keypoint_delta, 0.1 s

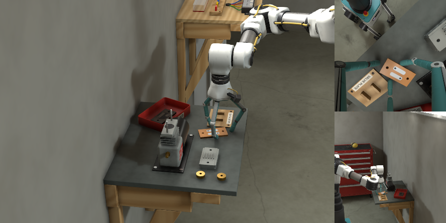R 144 1033 1629, 0 100 0, -99 0 -13, 63, tips 0 -38 188, 32 19 187, -32 18 187. Base. Camera 1832, -2 50 87, 100 4 0

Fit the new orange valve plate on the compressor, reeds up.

R500506500500500499500499499t500501500i501500501m500500500 B500500500
